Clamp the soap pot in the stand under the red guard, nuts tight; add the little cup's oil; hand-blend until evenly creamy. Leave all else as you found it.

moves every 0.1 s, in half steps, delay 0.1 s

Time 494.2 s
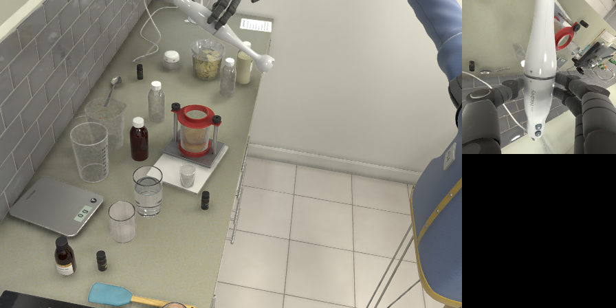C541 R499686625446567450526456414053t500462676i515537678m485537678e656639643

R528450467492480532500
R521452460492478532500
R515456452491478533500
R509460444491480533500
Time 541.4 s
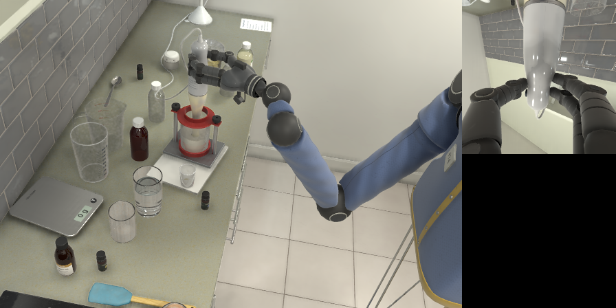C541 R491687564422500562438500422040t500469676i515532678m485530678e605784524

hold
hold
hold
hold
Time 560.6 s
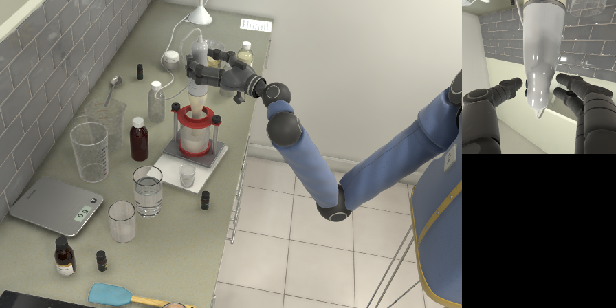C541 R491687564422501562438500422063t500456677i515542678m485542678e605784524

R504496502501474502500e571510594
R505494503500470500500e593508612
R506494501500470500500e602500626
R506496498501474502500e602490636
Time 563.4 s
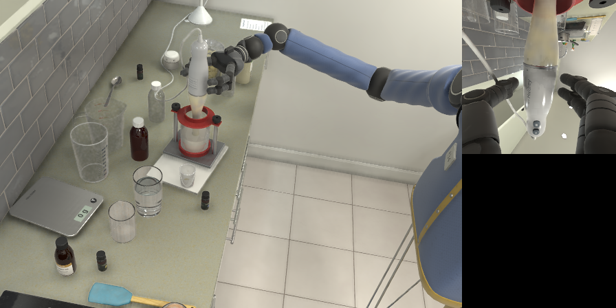C541 R490706567441500419581500441077t500449677i515549678m485550678e650732624

R499512498500474500500
R502504499500486500500
R503500497503494500500
hold
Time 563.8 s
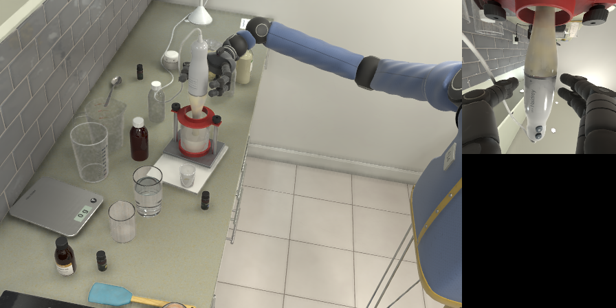C541 R490709567457499410590500457077t500449677i515549678m485550678e640725626

R502496496502500499500
hold
hold
hold
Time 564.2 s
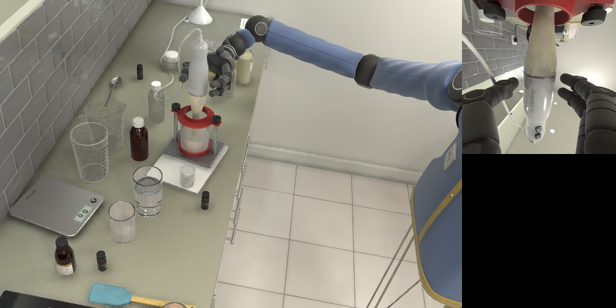C541 R490709567458500409591500458077t500449677i515549678m485550678e639724627

hold
R501496494
R499496493t500504500i500496500m500496500
Rt500505500i500495500m500495500
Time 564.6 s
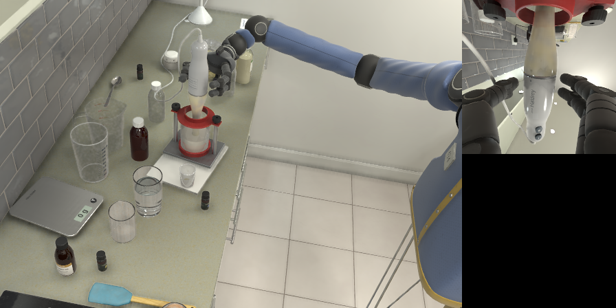C541 R490709567458501409591500458077t500449677i515549678m485550678e639724627

Rt500505500
Rt500505500i500495500m500495500
Rt500505500i500495500m500495500
Rt500505500i500495500m500495500
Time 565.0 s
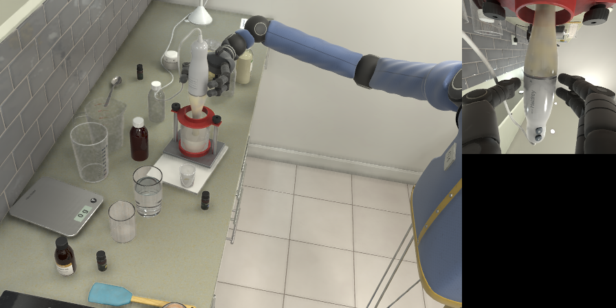C541 R490709566458501409591500458068t500454677i515545678m485545678e639724626

Rt500505500i500495500m500495500
Rt500505500i500495500m500495500
Rt500505500i500495500m500495500
Rt500501500i500500501m500500501
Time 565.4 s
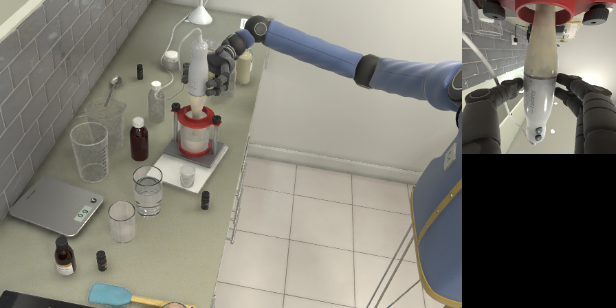C541 R490709566458501409591500458056t500460677i515539678m485539678e639724626

Rt500512497i500491498m500491498
R502498496t500524493i500482496m500482496
R502496496t500533488i500474493m500474493
R503488497t500532489
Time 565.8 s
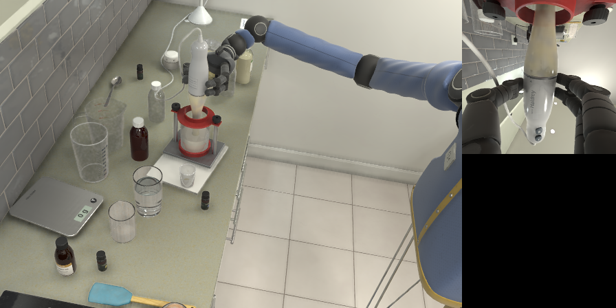C541 R490709566458501409591500458052t500463676i515538678m485538678e639724626

R504478499
R506462501
R506450501500500503500
R506444501
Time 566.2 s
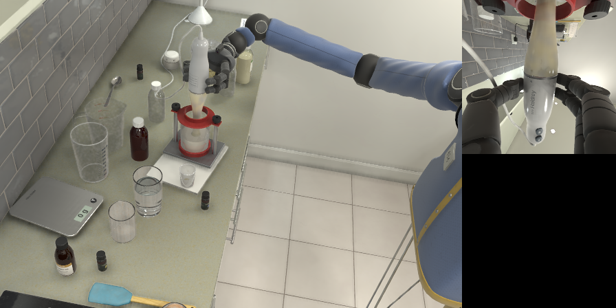C541 R490706567458501409591500458051t500464676i515537678m485537678e639723627

R506446501
R504448502
R504450502
R504448502498500501500e488492502
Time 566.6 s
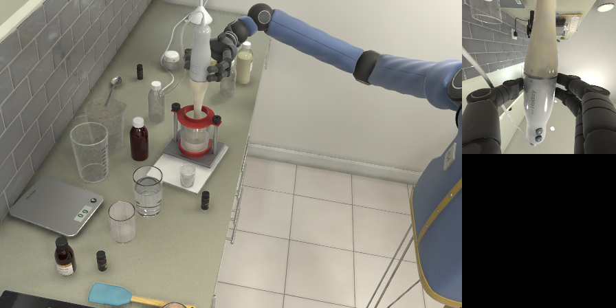C541 R491696568458500409591501458051t500464676i515537678m485537678e638720628

R506450501e487494500
R504458499
R503468497
R503482497
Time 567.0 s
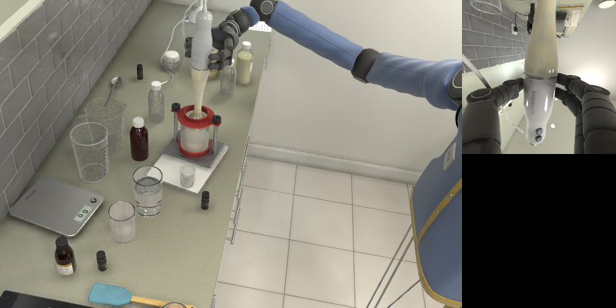C541 R491687569457499410590501457051t500464676i515537678m485537678e636719628

R503490497
hold
hold
hold
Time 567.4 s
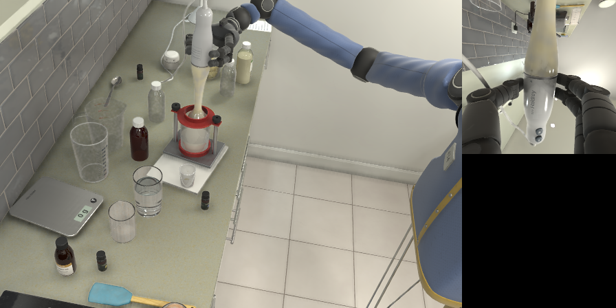C541 R491685569458499409591501458051t500464676i515537678m485537678e636718629

hold
hold
hold
hold
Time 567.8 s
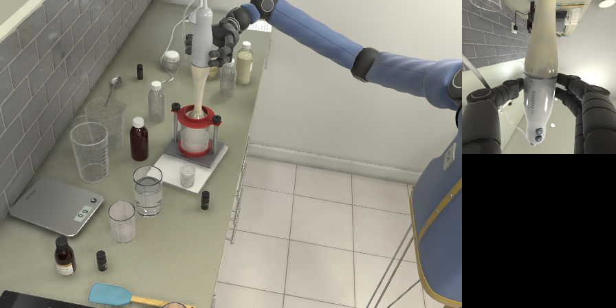C541 R491685569458499409591501458051t500464676i515537678m485537678e636718628

hold
hold
hold
hold
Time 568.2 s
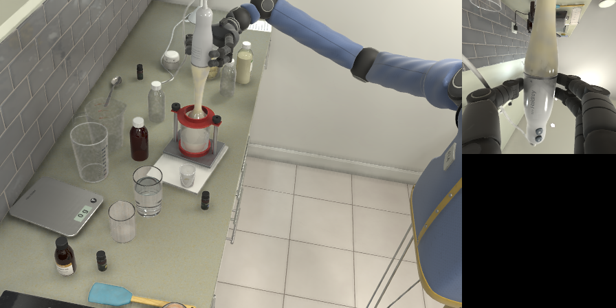C541 R491685569458499409591501458051t500464676i515537678m485537678e636718628

R501492494
R499488493503500500500
R501486492504500499500
R501486492
